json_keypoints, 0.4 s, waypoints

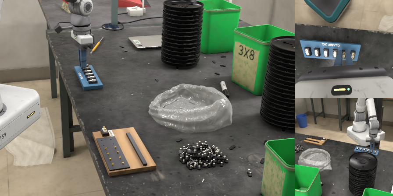R 218 413 805, 0 0 -100, -72 70 0, 9. Camera 919 -1003 1385, -27 87 -42, 95 31 3
{"arm": {"points": [217.8, 413.7, 925.3, 228.7, 403.0, 805.4, 207.6, 423.6, 805.3]}}

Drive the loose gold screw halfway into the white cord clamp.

{"arm": {"points": [223.1, 411.5, 924.2, 237.5, 411.4, 804.2, 207.8, 410.8, 804.3]}}
